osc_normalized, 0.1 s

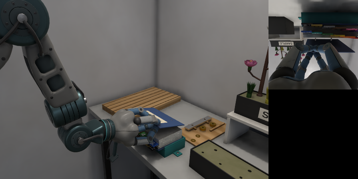R 754 -67 120, 97 -5 -23, 20 70 68, 3, tips 0 -11 156, 11 0 156, 0 11 156, -11 0 157. Base. Camera 362 -503 471, 55 75 -37, 80 -60 -2

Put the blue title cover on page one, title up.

[0.001, 0.002, -0.018, 0.000, 0.000, 0.000, 1.00, 0.000, 0.000, 0.000, 0.000, 0.000, 0.006, 0.000, 0.000, 0.006, 0.000, 0.000, 0.000, 0.000, 0.000, 0.000]
